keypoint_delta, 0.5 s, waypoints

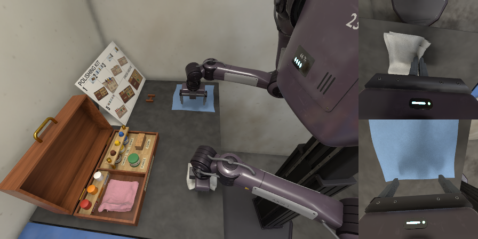R 43 632 699, 1 99 17, 99 1 -11, 107. L 52 673 273, 1 100 6, -10 6 -99, 3. Base. Camera 1508, -4 74 67, 100 5 0

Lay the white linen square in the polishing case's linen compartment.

R500500500 L516378501424487497428491487 B500500500
